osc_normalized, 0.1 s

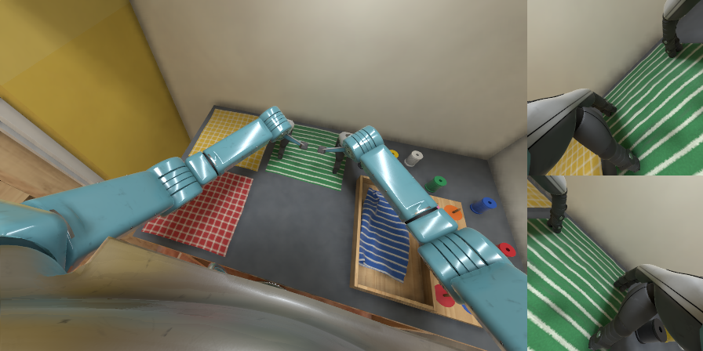R 610 -104 794, 2 0 -100, 100 -3 2, 93, tips 15 -9 123, 21 99 126, 4 99 125. L 614 82 795, 2 0 -100, -100 3 -2, 89, tips 15 6 124, 21 -97 127, 4 -99 125. Base. Camera 128 19 1366, 51 15 -85, 27 -96 0

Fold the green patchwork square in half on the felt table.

[0.000, 0.001, -0.003, 0.000, 0.000, 0.000, -0.80, -0.001, 0.046, 0.015, 0.002, -0.028, 0.008, 0.000, -0.017, 0.000, 0.000, 0.000, 0.000, 0.000, 0.000, 0.000, -0.36, 0.000, -0.049, -0.001, -0.006, 0.028, 0.004, 0.000, 0.019, 0.001, 0.000, 0.000, 0.000]
